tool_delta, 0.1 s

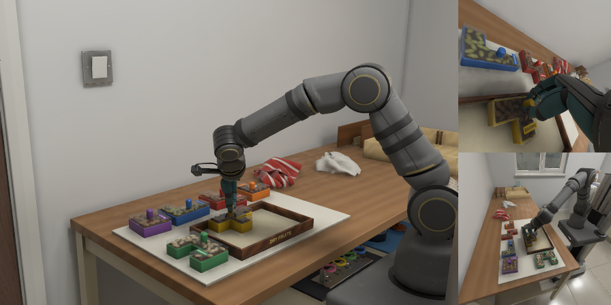R 6 432 1119, 6 100 0, 9 -1 100, 13, tips 13 26 104, 21 51 105, 5 51 106. Base. Camera 498, 0 25 97, 100 -1 0

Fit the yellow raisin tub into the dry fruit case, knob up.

R501503484500500497508t500494500i500505500m500507500 B500500500
